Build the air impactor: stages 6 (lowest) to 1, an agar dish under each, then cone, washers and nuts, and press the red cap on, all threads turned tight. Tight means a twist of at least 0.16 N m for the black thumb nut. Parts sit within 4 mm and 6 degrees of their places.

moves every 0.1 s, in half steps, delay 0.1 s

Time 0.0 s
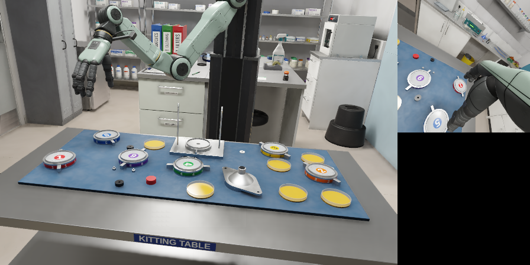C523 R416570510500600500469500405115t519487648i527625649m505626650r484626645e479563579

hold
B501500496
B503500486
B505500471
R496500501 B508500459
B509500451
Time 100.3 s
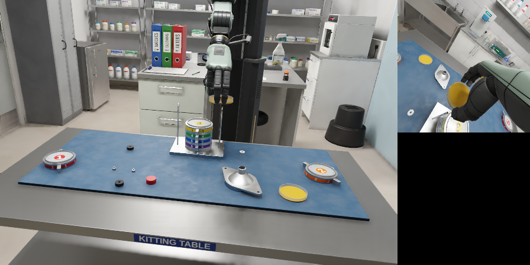C523 R520569498500600498489499401075t520509648i531603650m508603650r487550571e524580580

R425534554
R444554541
R469574522
R486574510
R497556503
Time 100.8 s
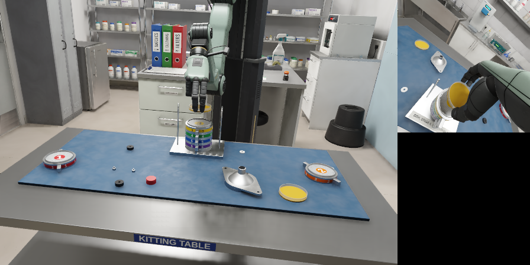C523 R505583509501600499489499401075t520509648i531603650m508603650r487550571e521584597

R500532500
R500514500
R500502500
hold
hold
hold
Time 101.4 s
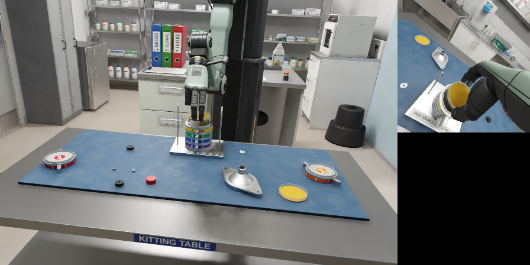C523 R504589509500600499488499401075t520509648i531603650m508603650r487550571e523585604

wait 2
R500498502
hold
R500500500
hold
R500502500
R500512500
R500524500
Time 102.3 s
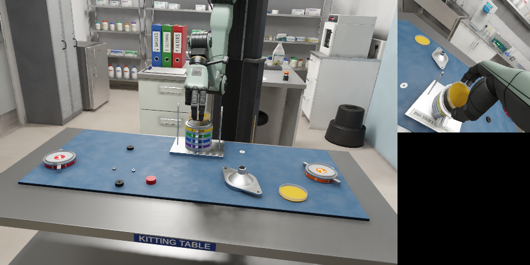C523 R504589509500600499488499401075t520509648i531603650m508603650r487550571e523585604

R498526500
R498522500
R500512500
hold
hold
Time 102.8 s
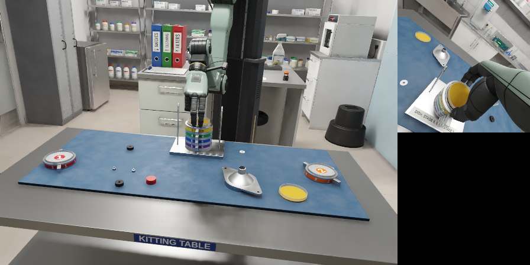C523 R504594509500600499488499401075t520509648i531603650m508603650r487550571e524585608

Rt500504500
R500498500t500501500i500499500m500499500
R500496500t500499500i500501500m500501500
R500494500
R500484500502500500500t500499500i500501500m500501500
R500468500t500499500i500502500m500502500
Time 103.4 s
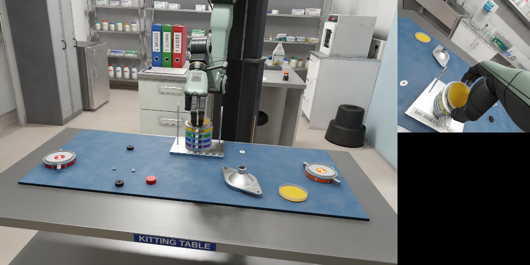C523 R504593509500600499488500401077t520507648i531604650m508604650r487550571e524585607

R504442499t500497500i500503500m500503500
R509420496t500494500i500507500m500507500r500499503
R528416489500498500500t500491500i500509500m500509500r500499506
R548424479t500490500i500510500m500511500r500499506
R573454471502496500500t500489500i500510500m500511500r500499505
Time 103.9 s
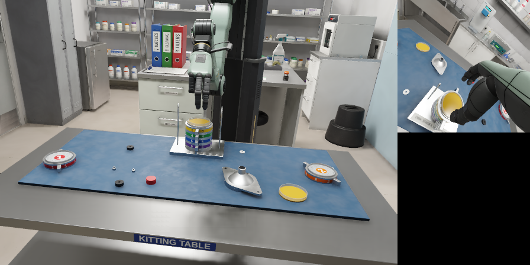C523 R509575507500600499489499401093t520500649i531613650m508612650r487549575e521583594

R592488464m500508500r500499503
R597516461500496500500i500504500
R595530461r500500501
R594538464500496498500r500500501
R594540464500496498500
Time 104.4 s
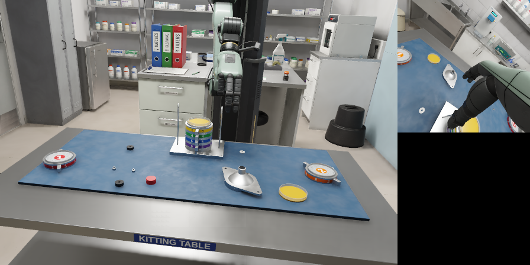C523 R534575497499600501492500400112t520491649i531622650m508622650r487548579e527581585

R594540464498496499500
R594540464498496499500
R595540461500496498500
R594540462500496498500
R594540462498496499500
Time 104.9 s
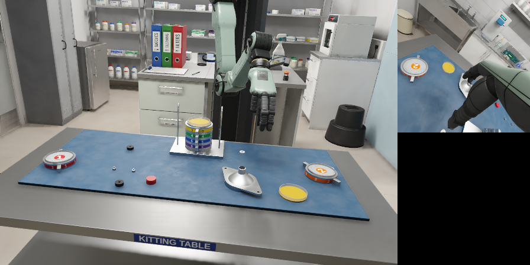C523 R560586487500600501495501400112t520490648i531622650m508622650r487548580e535580583

R594540462498496499500
R594540462
R594540464498496499500
R594540462
R594540462500498498500
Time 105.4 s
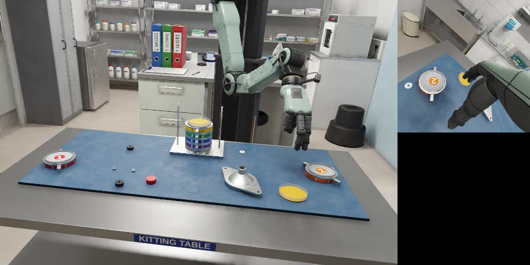C523 R586597477499600500499500400112t520490648i531622650m508622650r487548580e545577576

R588540463500498498500
R578538468498498499500
R550538479498498499500
R522534490
R505522497
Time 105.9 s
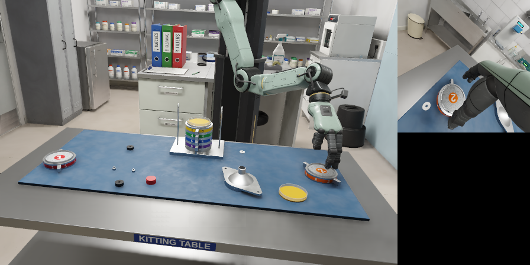C523 R606608469499600501501501400112t520490648i531622650m508622650r487548580e555570569

hold
hold
hold
R500514500
R500528500
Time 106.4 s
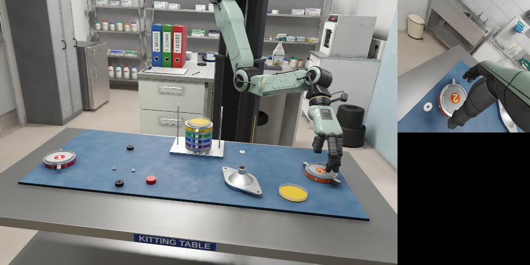C523 R607610469500600500501500400112t520490648i531622650m508622650r487548580e555571569

R498538500
R498544500
R498538500
R500524500
R500510500
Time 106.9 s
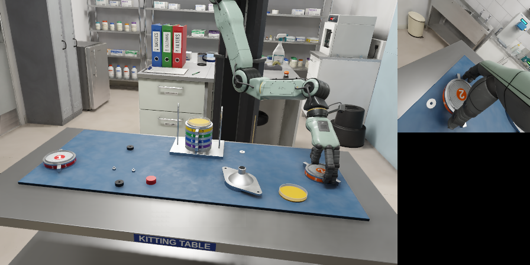C523 R606620469500600500501500400112t520490648i531622650m508622650r487548580e554572570

hold
R500500500
hold
Rt500503500i500498500m500499500
Rt500506500i500495500m500496500
hold
Rt500505500i500496500m500496500
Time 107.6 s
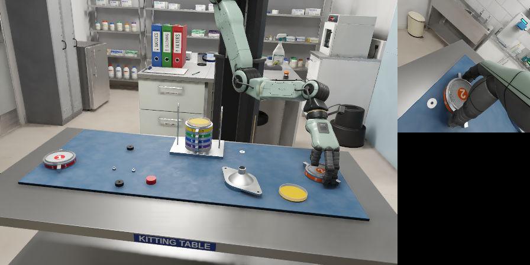C523 R606621469500600500501500400107t520494649i531619650m508620650r487548580e554572570

Rt499505500i500496500m500496500
Rt499506500i500496500m500496500
Rt500505500i500496500m500496500
Rt500499500i500501500m500496500
Rt500504501i499498501m500499500
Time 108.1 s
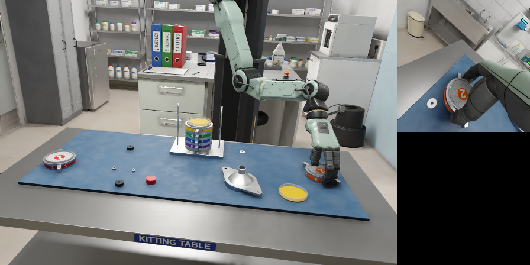C523 R606621469500600500501500400096t519499648i531614650m508614650r487548580e554572570

Rt500514501i499494501m500496500r500501498
Rt501523501i499489501m500492500r500500496
Rt501525500i499488501m500490500
Rm500489499r500500496
Rt501523500r500500497
Rr500500497
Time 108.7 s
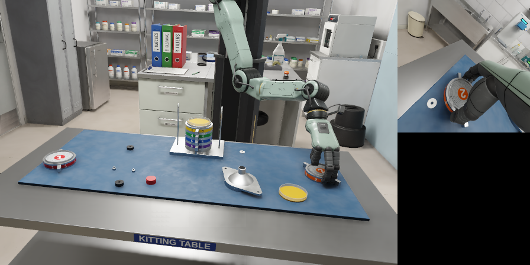C523 R606621469500600500501500400093t519502649i531614650m508614650r487548575e554572570

Rr500501497
hold
R500498500r500501497
R500488500e500490500
R500472500m500490500r500501497e500474500
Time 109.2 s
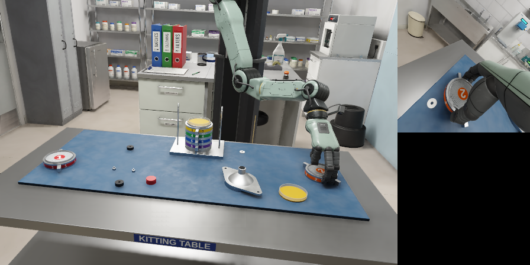C523 R606621469500600500501500400093t519502649i531614650m508613650r487550571e554572570

R500458500e500462500
R499450502e500460500
R499450502i500488501r500501499e500460500
R500458500e500460500
R500470500e500460500
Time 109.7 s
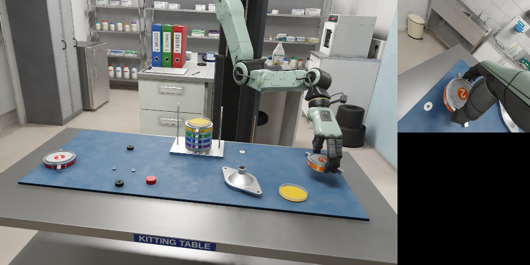C523 R606610469500600500501500400093t519502649i531614650m508613650r487551568e554562570

R500484500e498472500
hold
R500500500
hold
hold
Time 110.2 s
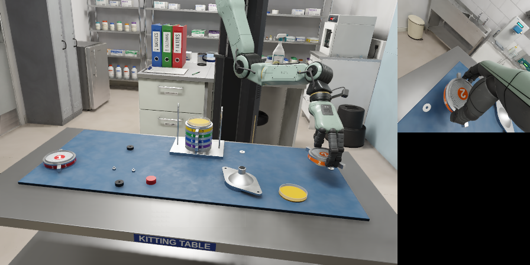C523 R606606469500600500501500400093t519502649i531614650m508613650r487551567e554557570

R498480500
R493460504500504498500
R478442510500506498500
R457436517500508500500
R434442525500512502500
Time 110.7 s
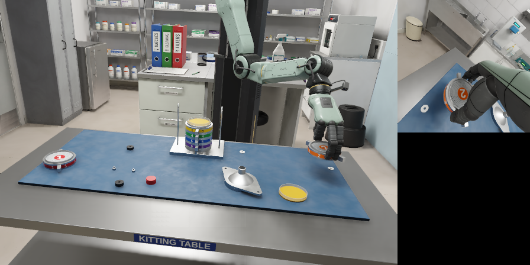C523 R604598469501600499498499400093t519502649i531614650m508613650r487551567e553557571

R418456533502514501500
R410464537502514500500
R408466536500514500500
R408468536500514502500
R408468538502516501500
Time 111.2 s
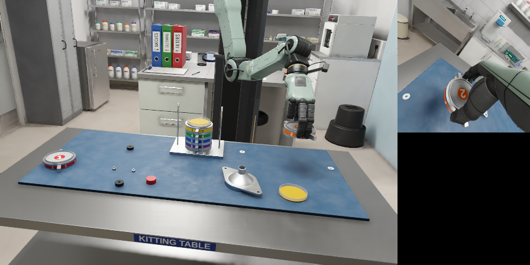C523 R583586478501600499486499401093t519502649i531614650m508613650r487551567e544563579

R408468538502516501500
R408468536502516501500
R408468536502518501500
R408468536502518501500
R408468538500518502500
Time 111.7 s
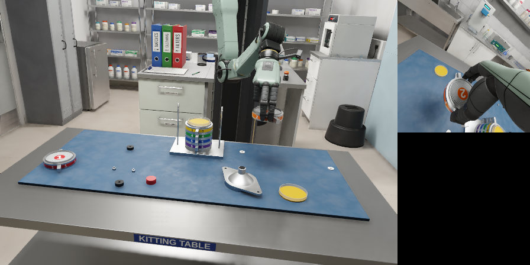C523 R558576488501600499471500404093t519502649i531614650m508613650r487551567e536566586

R408466538500518502500
R408468538502516501500
R408468536502516501500
R406470536502516501500
R406474536502516501500
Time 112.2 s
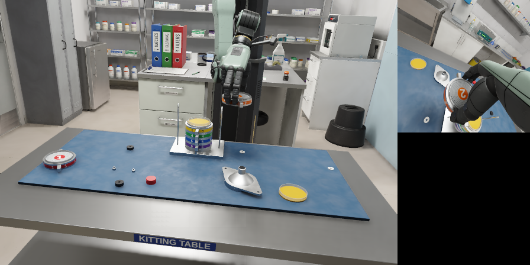C523 R533567498501600499456500410093t519502649i531614650m508613650r487551567e530568591

R408488538500516502500
R412510535500514502500
R425542529500512502500
R444568522500512502500
R469582514500510502500
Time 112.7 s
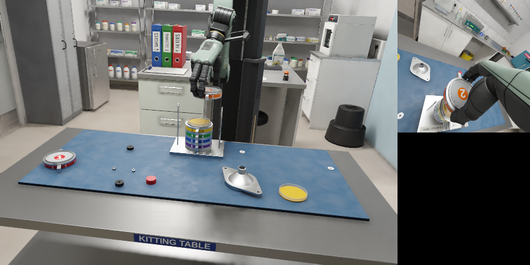C523 R509568507501600499445500417093t519502649i531614650m508613650r487551567e525569599

R487584505500508502500
R498568500
R502544500
R500522500
hold
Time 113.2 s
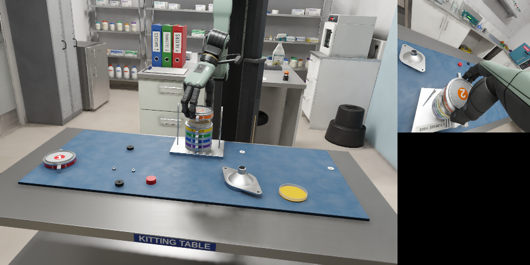C523 R505587509501600500440500420093t519502649i531614650m508613650r487551567e526570612

hold
hold
R502508501
R502518501
R502520501
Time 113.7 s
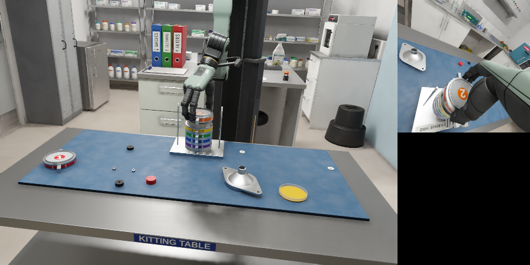C523 R505589509501600500440500420093t519502649i531614650m508613650r487551567e526570613

R500516500
R500514500
R500512500
R500506500500500502500
hold
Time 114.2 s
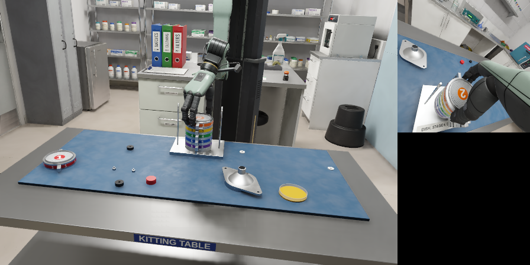C523 R505594509500600500440500420093t519502649i531614650m508613650r487551567e526570615

hold
Rt501517501i499491501m500492500
Rt500506500i500497500m500497500
R500498500t500499500i500501500m500501500
R500494500
R500484500i500501500m500501500
R500470500500498500500t500500501i500501500m500501500
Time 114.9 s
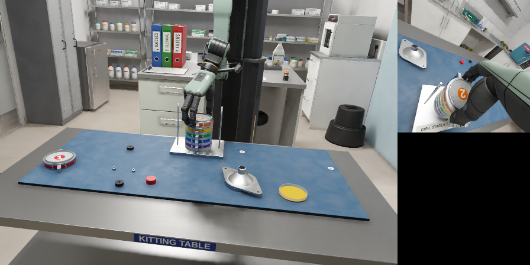C523 R505593509500600500440500420096t519500649i531615650m508615650r487551567e526570615

R503448497500496500500t500497500i500503500m500503500
R510426491500496500500t500494500i500504500m500504500r500498504
R523418476502494500500r500497507
R537424460502490500500i499500500r500498509
R556450445502490500500r500499507
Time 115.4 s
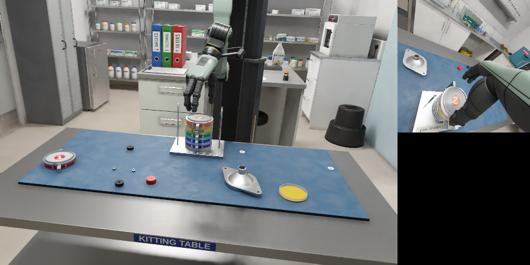C523 R507577507500600500443499418105t519495649i532619650m508618650r487549571e526570605

R568476433500490500500t501499500r500500505
R573502428500488498500r500500503
R573518428500488498500
R571528428500488500500
R571532430498488499500
